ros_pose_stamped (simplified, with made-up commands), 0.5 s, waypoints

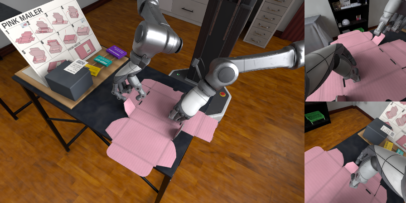R 719 -94 791, 12 37 -92, 34 -89 -31, 22, tips 15 23 122, 17 76 122, 7 47 80, -11 44 71. L 646 45 741, -7 -42 -90, -100 1 7, 2, tips 17 -35 118, 20 -60 119, 7 -46 79, -11 -44 70. Base. Camera 1060 161 1308, -57 -28 -78, -52 85 7
right_pose: {position: {x: 0.7191, y: -0.0943, z: 0.7913}, orientation: {x: -0.967, y: -0.159, z: -0.094, w: 0.177}}
right_gripper: {position: 0.0220}
right_thumb: {thumb_x: 0.0152, thumb_y: 0.0234, thumb_z: 0.1224}
right_index: {index_x: 0.0174, index_y: 0.0763, index_z: 0.1217}
right_middle: {middle_x: 0.0071, middle_y: 0.0469, middle_z: 0.0804}
right_ring: {ring_x: -0.0112, ring_y: 0.0438, ring_z: 0.0709}
left_pose: {position: {x: 0.6458, y: 0.0446, z: 0.7414}, orientation: {x: 0.693, y: -0.687, z: 0.127, w: 0.177}}
left_gripper: {position: 0.0022}
left_thumb: {thumb_x: 0.0175, thumb_y: -0.0350, thumb_z: 0.1184}
left_index: {index_x: 0.0198, index_y: -0.0604, index_z: 0.1187}
left_middle: {middle_x: 0.0068, middle_y: -0.0465, middle_z: 0.0786}
left_ring: {ring_x: -0.0108, ring_y: -0.0440, ring_z: 0.0702}
base: {forward: 0.0000, left: 0.0000, turn_left: 0.000}

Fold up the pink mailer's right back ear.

right_pose: {position: {x: 0.7173, y: -0.0515, z: 0.7924}, orientation: {x: -0.960, y: -0.163, z: -0.093, w: 0.207}}
right_gripper: {position: 0.0201}
right_thumb: {thumb_x: 0.0157, thumb_y: 0.0232, thumb_z: 0.1224}
right_index: {index_x: 0.0176, index_y: 0.0730, index_z: 0.1234}
right_middle: {middle_x: 0.0071, middle_y: 0.0469, middle_z: 0.0799}
right_ring: {ring_x: -0.0112, ring_y: 0.0431, ring_z: 0.0706}
left_pose: {position: {x: 0.6444, y: 0.0456, z: 0.7242}, orientation: {x: 0.695, y: -0.685, z: 0.126, w: 0.179}}
left_gripper: {position: 0.0108}
left_thumb: {thumb_x: 0.0165, thumb_y: -0.0313, thumb_z: 0.1223}
left_index: {index_x: 0.0179, index_y: -0.0696, index_z: 0.1234}
left_middle: {middle_x: 0.0066, middle_y: -0.0468, middle_z: 0.0783}
left_ring: {ring_x: -0.0108, ring_y: -0.0440, ring_z: 0.0703}
base: {forward: -0.0001, left: 0.0000, turn_left: 0.000}
